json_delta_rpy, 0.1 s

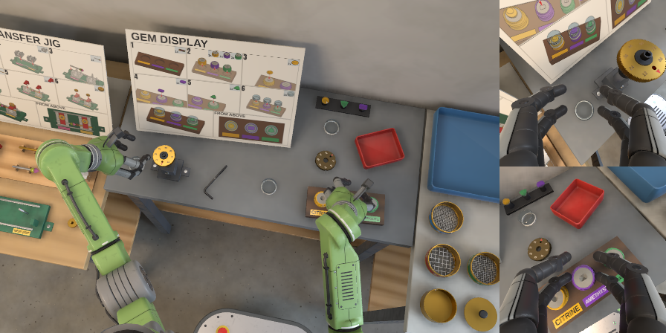R 541 -149 54, 54 -19 -82, -45 -89 -9, 31, tips 18 -24 146, 18 23 145, -18 27 146, -18 -26 146. L 537 410 71, 43 -36 -82, -64 -76 0, 49, tips 18 32 147, 18 -32 147, -18 -32 147, -18 32 147. Base. Camera 176 40 1301, 30 6 -95, 20 -98 0

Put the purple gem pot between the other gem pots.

{"right": {"position": {"x": 0.3, "y": -0.5, "z": -1.5}, "rotation": {"roll": 0.3, "pitch": -0.1, "yaw": -0.1}}}
